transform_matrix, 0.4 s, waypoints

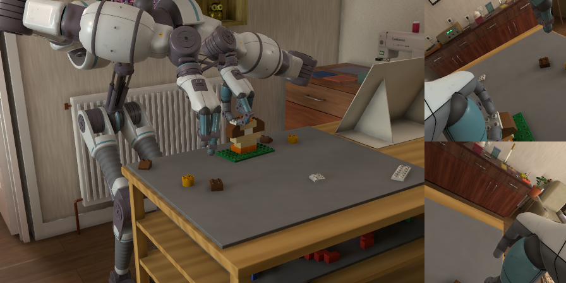R 828 -212 146, 0 0 -100, 94 -34 0, 23, tips 21 28 153, 22 88 155, 9 54 93. L 646 27 111, -2 -3 -100, -100 -4 2, 13, tips 24 -35 133, 27 -81 135, 9 -56 79. Base. Camera 1788 -887 546, -77 55 -32, 59 81 -2
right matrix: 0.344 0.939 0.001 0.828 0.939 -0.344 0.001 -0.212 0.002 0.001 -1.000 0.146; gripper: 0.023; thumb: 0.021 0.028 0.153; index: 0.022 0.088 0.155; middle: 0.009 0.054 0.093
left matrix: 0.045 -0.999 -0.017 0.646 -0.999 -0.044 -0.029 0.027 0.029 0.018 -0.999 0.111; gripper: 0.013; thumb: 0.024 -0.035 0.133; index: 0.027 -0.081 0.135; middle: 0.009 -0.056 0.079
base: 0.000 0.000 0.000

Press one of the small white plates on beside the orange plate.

right matrix: 0.439 0.899 0.002 0.812 0.899 -0.439 -0.002 -0.178 -0.001 0.003 -1.000 0.085
left matrix: 0.045 -0.999 -0.019 0.647 -0.999 -0.044 -0.029 0.027 0.028 0.021 -0.999 0.116; gripper: 0.016; thumb: 0.024 -0.034 0.133; index: 0.027 -0.083 0.135
